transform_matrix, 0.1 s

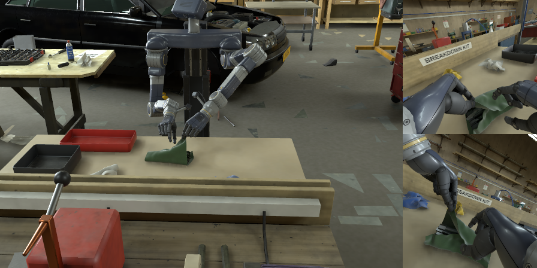R 566 -76 904, 60 20 -78, 80 -24 55, 28, tips 15 17 125, 15 76 126, 6 44 74, -10 40 66, -21 40 59. L 616 -14 948, -1 -50 -86, -91 37 -20, 0, tips 13 -41 125, 17 -49 125, 6 -45 63, -10 -43 56, -22 -42 51. Base. Camera 2276 159 1744, -90 -5 -43, -5 100 -1
right matrix: 0.079 0.799 0.596 0.566 0.949 -0.244 0.201 -0.076 0.306 0.550 -0.777 0.904; gripper: 0.028; thumb: 0.015 0.017 0.125; index: 0.015 0.076 0.126; middle: 0.006 0.044 0.074; ring: -0.010 0.040 0.066; little: -0.021 0.040 0.059
left matrix: -0.420 -0.907 -0.010 0.616 -0.782 0.368 -0.503 -0.014 0.460 -0.204 -0.864 0.948; gripper: 0.000; thumb: 0.013 -0.041 0.125; index: 0.017 -0.049 0.125; middle: 0.006 -0.045 0.063; ring: -0.010 -0.043 0.056; little: -0.022 -0.042 0.051
base: 0.000 0.000 0.000

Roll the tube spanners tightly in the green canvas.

right matrix: 0.111 0.761 0.640 0.574 0.947 -0.277 0.165 -0.072 0.303 0.587 -0.751 0.903; gripper: 0.027
left thumb: 0.020 -0.078 0.105; index: 0.025 -0.015 0.104; little: -0.021 -0.041 0.051
